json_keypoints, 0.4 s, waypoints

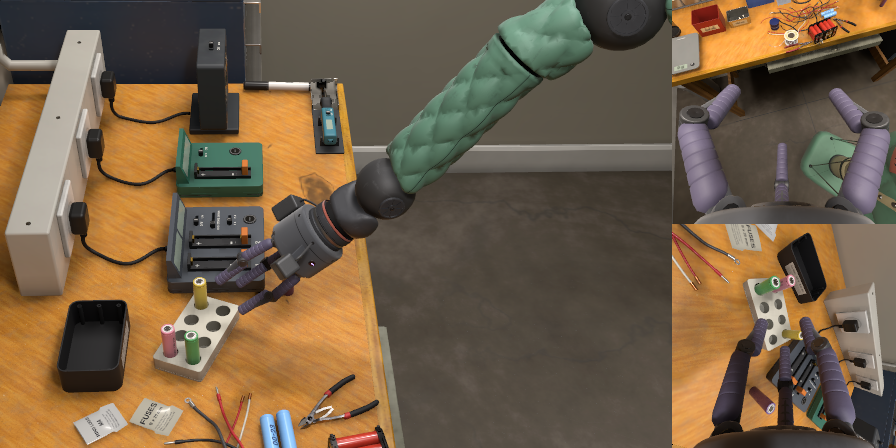R 477 -722 107, 58 -50 -64, 49 -41 77, 44. L 437 27 290, 45 -67 -59, -64 -70 32, 102. Camera 1063 -93 964, -59 -47 -65, -65 76 4
{"right": {"points": [407.8, -661.8, 184.1, 461.7, -709.1, 82.8, 492.8, -735.4, 131.6]}, "left": {"points": [382.8, 108.4, 360.3, 397.5, -15.3, 309.2, 475.7, 70.1, 270.7]}}

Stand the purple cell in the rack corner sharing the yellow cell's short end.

{"right": {"points": [290.7, -653.2, 171.8, 334.6, -709.3, 70.1, 360.0, -741.4, 118.7]}, "left": {"points": [383.0, 108.0, 360.2, 397.9, -15.6, 309.2, 476.1, 69.8, 270.8]}}
